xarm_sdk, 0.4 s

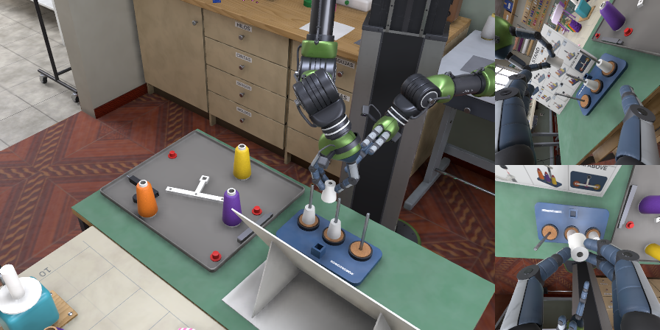R 543 -69 1034, 0 -5 -100, -16 -99 5, 16, tips 0 -16 145, 12 18 146, -12 17 146. L 376 -33 998, 87 -41 -28, -42 -30 -86, 126, tips 0 75 145, 12 -74 147, -12 -74 147. Base. Camera 1405 45 1787, -73 -27 -63, -35 94 0
right.set_servo_cartesian([542.5, -68.8, 1034.4, 177.4, -0.3, -9.5])
right.set_gripper_position(111)
right.move_thumb(0.0, -16.2, 144.6)
right.move_index(11.5, 17.6, 146.3)
right.move_middle(-11.5, 17.0, 146.3)
left.set_servo_cartesian([376.0, -32.6, 998.4, -108.3, -25.4, -106.9])
left.set_gripper_position(850)
left.move_thumb(0.0, 75.2, 145.4)
left.move_index(11.5, -74.0, 146.5)
left.move_middle(-11.5, -74.0, 146.6)
base.move(0.0, 0.0, 0.0)

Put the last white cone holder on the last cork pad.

right.set_servo_cartesian([542.0, 26.8, 1029.6, 177.8, 0.0, 6.1])
right.set_gripper_position(12)
right.move_thumb(0.0, -1.3, 138.4)
right.move_index(11.5, 5.7, 141.8)
right.move_middle(-11.5, 5.0, 141.8)
left.set_servo_cartesian([375.9, -32.2, 998.4, -108.3, -25.4, -107.0])
left.move_index(11.5, -74.1, 146.5)
left.move_middle(-11.5, -74.1, 146.5)
